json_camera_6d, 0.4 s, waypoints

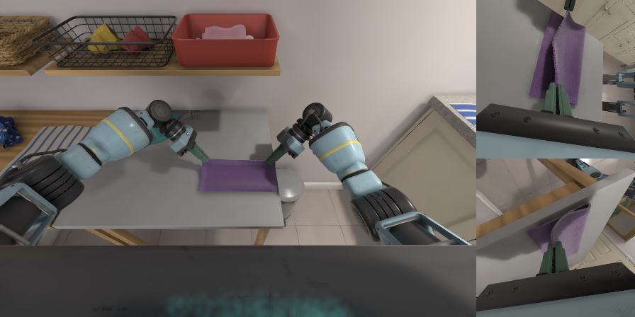R 117 7 662, -61 65 45, 0 57 -82, 3. L -118 1 654, 62 65 45, 0 57 -82, 3. Base. Head 0 52. Camera 580, 0 -61 -79
{"right": {"position": [0.117, 0.007, 0.662], "rotation": [0.790, 0.503, 0.352, 0.004, 0.569, -0.822], "gripper": 0.003}, "left": {"position": [-0.118, 0.001, 0.654], "rotation": [0.788, -0.505, -0.351, -0.003, 0.568, -0.823], "gripper": 0.003}, "base": [0.000, 0.000, 0.000], "head": [0.000, 0.908]}

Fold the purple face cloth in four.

{"right": {"position": [0.116, 0.009, 0.684], "rotation": [0.791, 0.506, 0.345, 0.002, 0.562, -0.827], "gripper": 0.000}, "left": {"position": [-0.117, 0.003, 0.678], "rotation": [0.787, -0.512, -0.345, -0.002, 0.557, -0.830], "gripper": 0.000}, "base": [0.000, 0.000, 0.000], "head": [0.000, 0.907]}
